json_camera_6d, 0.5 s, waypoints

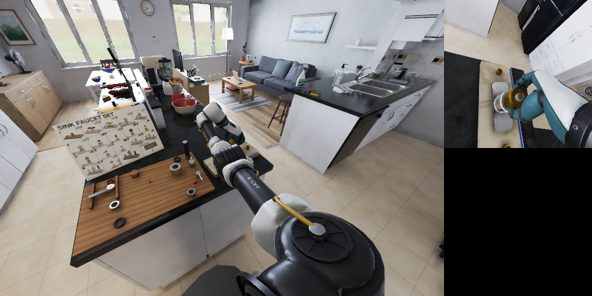R 64 -32 824, 0 78 63, 100 -1 2, 47, tips 14 14 124, 24 76 126, 6 76 126, -10 43 56, -22 42 51. Base. Head -42 38. Camera 624, 0 -78 -63
{"arm": {"position": [0.064, -0.032, 0.824], "rotation": [-0.019, -0.627, 0.779, 1.000, -0.012, 0.015], "gripper": 0.047, "thumb": [0.014, 0.014, 0.124], "index": [0.024, 0.076, 0.126], "middle": [0.006, 0.076, 0.126], "ring": [-0.010, 0.043, 0.056], "little": [-0.022, 0.042, 0.051]}, "base": [0.000, 0.000, 0.000], "head": [-0.733, 0.671]}

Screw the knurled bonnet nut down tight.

{"arm": {"position": [0.064, -0.031, 0.823], "rotation": [-0.631, -0.486, 0.604, 0.776, -0.393, 0.494], "gripper": 0.059, "thumb": [0.015, 0.009, 0.124], "index": [0.024, 0.084, 0.126], "middle": [0.006, 0.084, 0.126], "ring": [-0.010, 0.040, 0.062], "little": [-0.022, 0.041, 0.056]}, "base": [0.000, 0.000, 0.000], "head": [-0.733, 0.671]}
